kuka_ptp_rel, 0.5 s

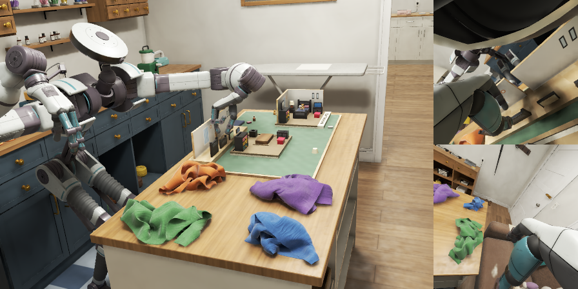R joints 133 99 -60 116 -97 93 -145, 523 -605 300, 1 1 -100, 93 -36 1, 119, tips 21 -14 152, 30 130 154, 6 130 155. L joints 123 42 -79 94 133 -104 -113, 654 129 107, -3 -27 -96, 98 19 -8, 8, tips 21 -38 153, 24 -78 155, 8 -54 93. Torso joints 275. Base. Camera 1431 -1428 670, -43 83 -34, 90 44 -7

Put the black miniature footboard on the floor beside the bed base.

R: PTP_REL {A1 -0.12, A2 0.25, A3 -0.24, A4 0.17, A5 -0.01, A6 -0.33, A7 0.01}
L: PTP_REL {A1 -2.89, A2 0.25, A3 -0.87, A4 0.54, A5 -2.89, A6 1.58, A7 -1.63}
L: GRIP(8.0)
SET_torso({t1 2.3})
